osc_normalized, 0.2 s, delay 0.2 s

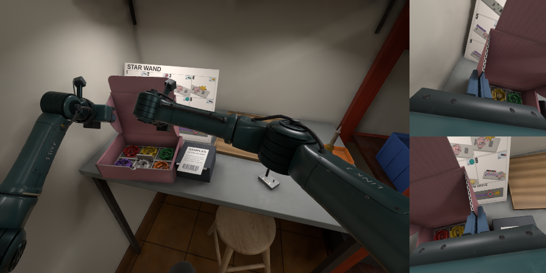R 652 39 982, 73 -19 -66, -25 -97 0, 3. L 694 260 983, 76 -12 -64, -16 -99 0, 3. Base. Head -6 38. Camera 115 -9 1327, 78 -8 -62, -11 -99 0

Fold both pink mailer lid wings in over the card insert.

[0.000, 0.000, 0.000, 0.000, 0.000, 0.000, 1.00, 0.000, 0.000, 0.000, 0.000, 0.000, 0.000, 1.00, 0.000, 0.000, 0.000, 0.000, 0.000]
